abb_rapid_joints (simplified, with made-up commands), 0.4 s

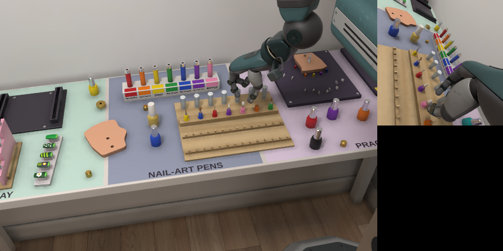R joints -43 67 129 -53 0, 327 268 70, 0 0 -100, 73 68 0, 10, tips 15 29 124, 15 65 125, 6 44 74. Torso joints 825. Base. Camera -391 500 674, 72 -9 -68, -17 -98 -5
MoveAbsJ [-42.8,66.6,129.3,-52.7,-0.1], v10, fine, tool0;
g_MoveTo 10.2;
Set_thumb [15.4,29.1,124.0];
Set_index [15.4,65.0,125.0];
Set_middle [6.1,43.5,73.7];
Set_torso [825.4];
Set_base [0.0,0.0,0.0];

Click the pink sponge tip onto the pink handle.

MoveAbsJ [-43.0,68.6,128.0,-53.4,0.2], v30, fine, tool0;
g_MoveTo 9.8;
Set_thumb [16.2,28.4,124.1];
Set_index [15.3,64.8,124.9];
Set_middle [5.7,43.8,73.3];
Set_base [-0.1,0.0,0.0];
